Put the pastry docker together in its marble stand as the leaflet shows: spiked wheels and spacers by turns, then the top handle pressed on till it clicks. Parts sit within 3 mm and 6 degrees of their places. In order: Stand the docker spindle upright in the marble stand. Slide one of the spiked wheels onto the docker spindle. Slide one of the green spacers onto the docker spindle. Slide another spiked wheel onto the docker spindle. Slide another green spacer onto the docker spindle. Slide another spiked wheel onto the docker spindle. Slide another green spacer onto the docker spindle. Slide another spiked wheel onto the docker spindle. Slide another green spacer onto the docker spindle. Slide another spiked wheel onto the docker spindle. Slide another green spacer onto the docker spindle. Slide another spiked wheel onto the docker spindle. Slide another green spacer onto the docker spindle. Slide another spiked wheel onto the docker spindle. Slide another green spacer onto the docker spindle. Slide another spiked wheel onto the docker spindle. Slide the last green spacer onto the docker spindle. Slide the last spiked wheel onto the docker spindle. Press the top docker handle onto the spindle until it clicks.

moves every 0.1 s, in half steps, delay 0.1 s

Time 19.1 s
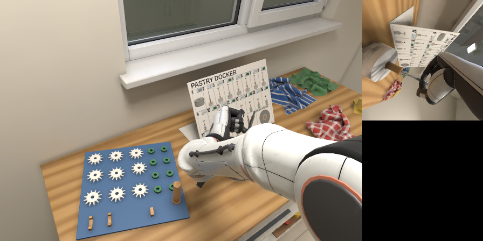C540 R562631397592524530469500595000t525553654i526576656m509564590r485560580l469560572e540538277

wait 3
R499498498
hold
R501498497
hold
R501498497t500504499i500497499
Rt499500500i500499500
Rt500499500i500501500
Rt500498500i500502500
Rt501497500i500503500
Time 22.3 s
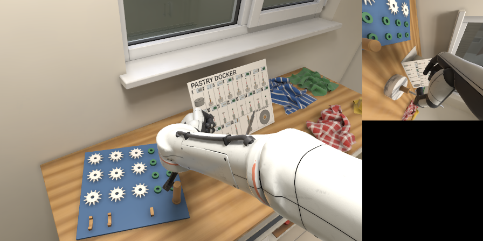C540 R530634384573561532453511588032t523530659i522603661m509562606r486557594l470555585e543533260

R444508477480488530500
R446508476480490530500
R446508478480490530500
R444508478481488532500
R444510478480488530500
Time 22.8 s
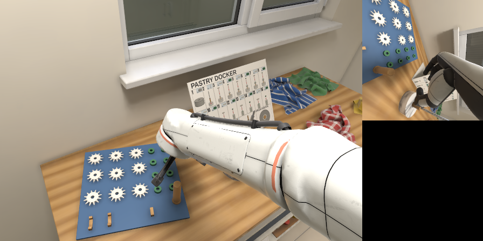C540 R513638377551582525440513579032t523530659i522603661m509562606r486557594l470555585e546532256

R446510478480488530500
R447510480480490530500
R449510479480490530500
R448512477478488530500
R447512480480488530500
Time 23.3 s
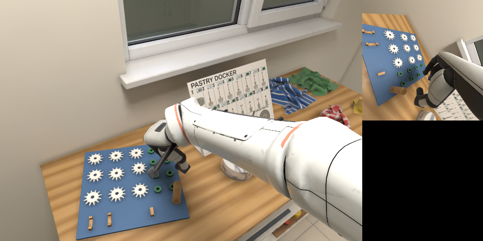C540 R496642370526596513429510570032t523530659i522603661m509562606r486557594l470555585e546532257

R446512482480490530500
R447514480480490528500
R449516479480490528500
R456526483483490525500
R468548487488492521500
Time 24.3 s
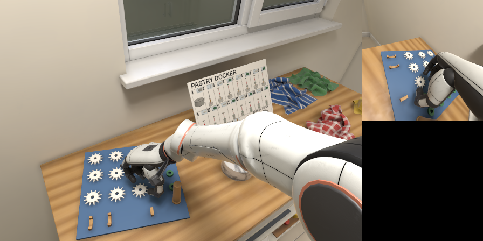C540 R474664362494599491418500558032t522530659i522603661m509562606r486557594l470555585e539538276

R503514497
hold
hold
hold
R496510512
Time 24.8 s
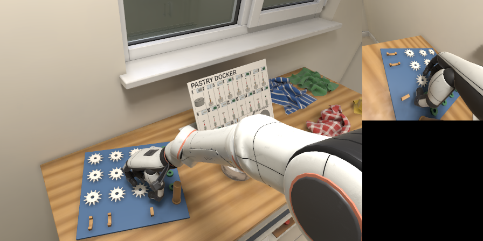C540 R475668362494599491418500558032t522530659i522603661m509562606r486557594l470555585e539539278

R489522525502502499500
R488528527502504499500
R491524524
R496522514
R499520504t501503495i501498495
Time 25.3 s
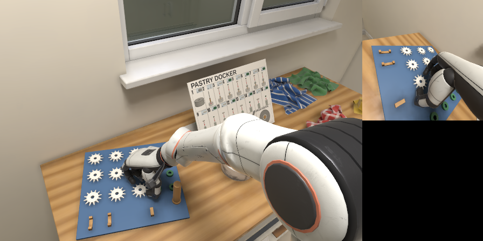C540 R472674368494599492419500559032t522530659i522603661m509562606r486557594l470555585e536543285

R501514497t500502498i500498499m500500499r500500499
R501510497t500505498i500496499m500500496r500501496l500501497
Rt499499501i500499500m500499500r500501500l500501500
Rt500502500i500498498m500500499r500500499l500500499
Rt500502500i500497498m500500497r500501497l501500498
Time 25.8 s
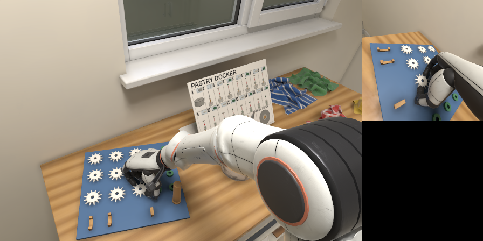C540 R472677368494599492420499559026t523533656i523600658m509562604r486557593l470556583e535544287

Rt500503500m500500495r500500496l501501496
R501502497t501505497i501495497m500500495r500500496
Rt501505497i501495498m500500496r500500496l501501497
Rt501507497i501494498m500500496r500501496l501501497
Rm500500496r500501496l500501497
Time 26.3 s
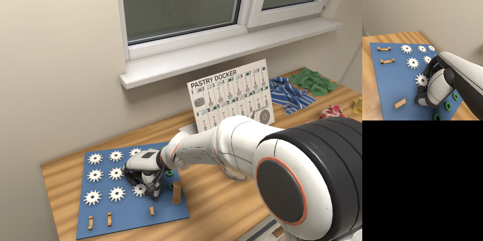C540 R472677368494600492420500559023t523535655i524597655m509562598r486558587l470557579e535545287

Rm500500496r500501496l500501497
Rm500500496r500501496l500501497
R501498497m500500496r499501496l500501497
R501486497
R501466497m500502497r499502498l500501498
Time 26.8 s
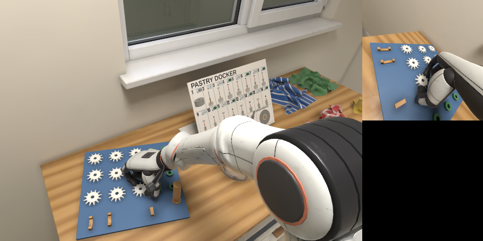C540 R472677368494599492420500559023t523536655i524597656m509562591r486559581l469559574e535544287

R502438499
R502418499
R502406499
R507404502
R528410509497504499500
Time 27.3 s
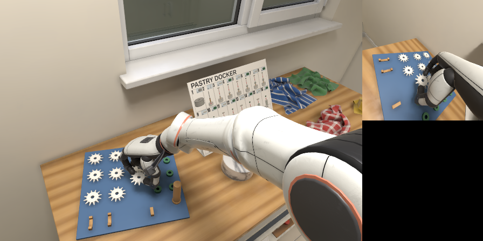C540 R472658368494600493420499559024t523536655i524597656m509564589r485561580l469560572e538539278

R554422516497506499500
R573434522500508500500
R580442526500508500500
R585446527498508501500
R587444528497510499500
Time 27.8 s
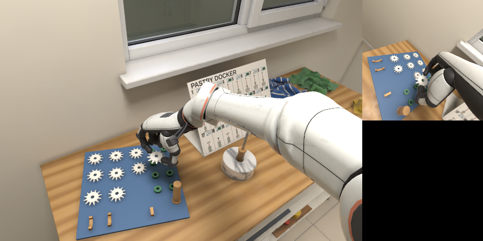C540 R488638374493600493424499565024t523536655i524597656m509564589r485561580l469560572e545535269

R587444528499510498500
R585444527499508498500
R585442527499508498500
R583446527500508500500
R585444527500510500500
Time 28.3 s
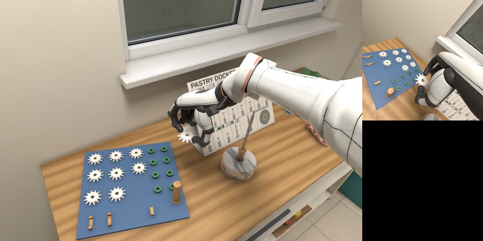C540 R511623382492599494430499571024t523536655i524597656m509564589r485561580l469560572e550534266

R584446525499510498500
R585442527499510498500
R585446527499508498500
R587452528499508498500
R590462529499506498500
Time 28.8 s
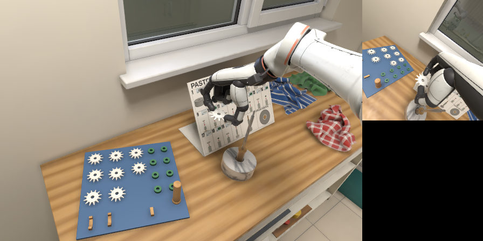C540 R535608390492599495436499577024t523536655i524597656m509564589r485561580l469560572e555534268

R597476531500504500500
R596492529500502500500
R592502528
R585504527
R564506521
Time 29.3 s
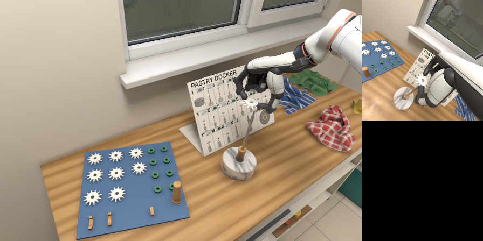C540 R560605399491599495438499579024t523536655i524597656m509564589r485561580l469560572e562539278

R540502512
R518500504
hold
hold
hold
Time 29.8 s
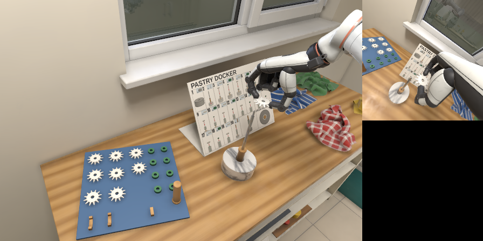C540 R568606402491599494439499579024t523536655i524597656m509564589r485561580l469560572e566542284

hold
hold
R499498496
hold
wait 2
R485498486501500497500
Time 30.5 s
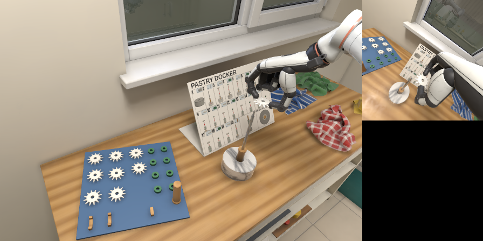C540 R568605401492600495439499579024t523536655i524597656m509564589r485561580l469560572e566542283

R471500476
R465502472503500497500
R470506474
R482512483
R493520492
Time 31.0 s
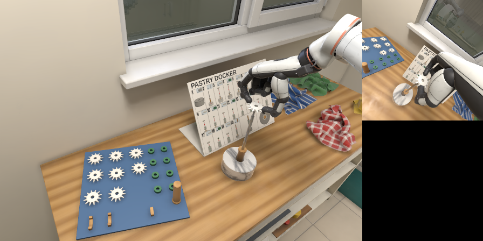C540 R561607396494600496439499579024t523536655i524597656m509564589r485561580l469560572e562538276

R499524496500500500500
R499522498
R499520498
R499520498
R501512497
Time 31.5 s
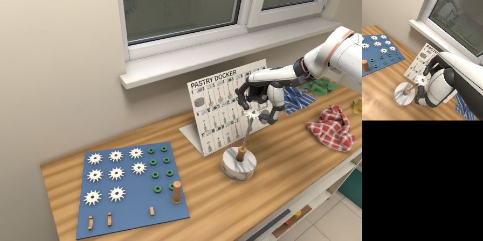C540 R561613396494600496439499579024t523536655i524597656m509564589r485561580l469560572e562538276

hold
hold
R499498498
R499502498r500501499
R499514498497500505500t501504499i501496499m500499504r500499502l501499502
R502530499493500511500t501501500i500499500m500497510r501496505l501498504
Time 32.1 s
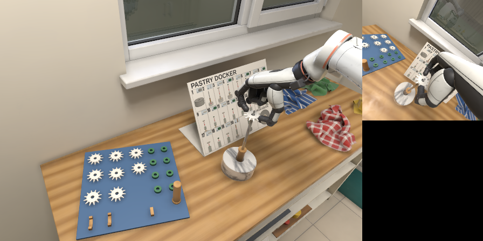C540 R561615396493600496439499579024t523536655i524597656m509564589r485561580l469560572e562538277

R504548501489500516500t500498500i499502500m500499510r500497512l501497510
R504560501485500520500t500498500m500500509l501498506
R504562499485500520500t500498500i499503500m500500508r500500507l500499503
R502560499487502517500i500501500r500500503l500500502
R502562499r500500502
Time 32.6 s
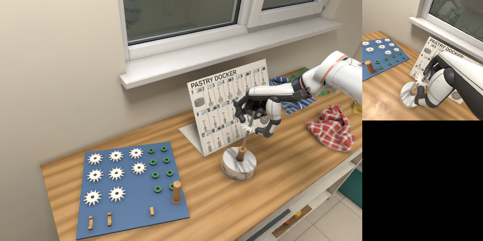C540 R561628395480597485439499579025t523534655i523599656m509562602r486557592l470556581e567544286

R499566498499500503500
R499566496l501500502
R499564496
R499550496l501499501
R499530498t500498501i500502501l500499501
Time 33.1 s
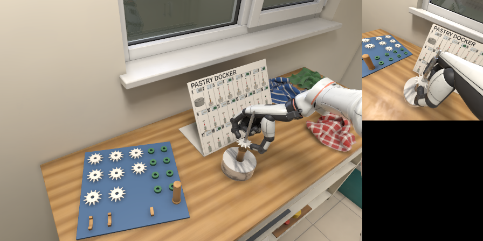C540 R560648395475595481439500579026t523533655i523600656m509562605r486557594l470556584e570549294

R501514497t496495506i498505506
Rt496496506
R499498498
R499498498i500500501
hold
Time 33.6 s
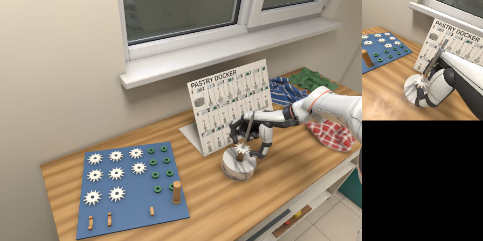C540 R561651395475595482439499579033t520529661i522605662m509562605r486557594l469555584e571550295

Rt501500500
Rt502499500
hold
R502496499
R511486507
R522476516t502503495i501497495
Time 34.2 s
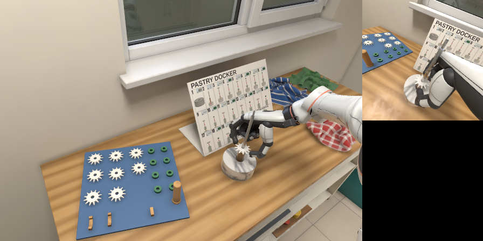C540 R561651396475595482439499579033t521528661i522605662m509562605r486557594l469555584e571550295

R532474527500498500500t502505494i501495494
R535478537500496500500
R509486535502488499500t501503497i501496498
R477490531502480499500t500502499i500495500
R448490532501472497500
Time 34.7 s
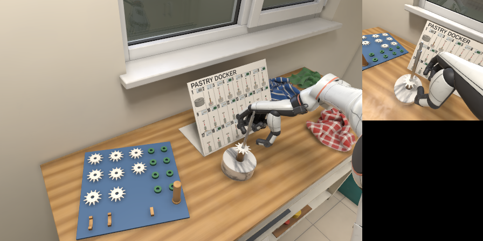C540 R567646404476595481435499576026t523533655i523599656m509562605r486557594l469555584e574556301

R431486534503468497500t500502500i500497500
R417472530507468496500i500499500
R413454523509470495500t501504500i501497499m500500499r500500499l501500499
R415436511509478495500t501502500i500499500m500501500r500500501l501500500
R419430504511486494500t500501500i500498500r500500499
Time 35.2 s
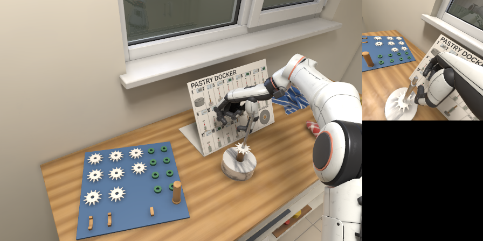C540 R548640412486597480416499555021t524536654i524595657m509561605r486557594l470555584e567565311

R421440491511492494500t500501500i500501500m500500501r500500501
R425464477511496494500
R430502462507502496500
R435536450506506498500
R443560443504508499500
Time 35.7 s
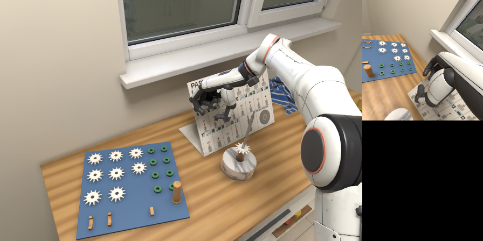C540 R528629408493599487413500549019t524538654i524595656m509562606r486557594l470555584e557554303

R449568441502510499500
R453574440502510499500
R453574440502510499500
R453572442504510499500
R452572444502510499500
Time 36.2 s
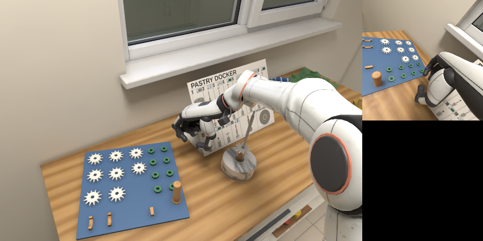C540 R513649393494599490417500556019t524538654i524595656m509562606r486557594l470555584e551544290

R448570450502508499500
R449564460502504499500
R460548475
R473530488
R485512494
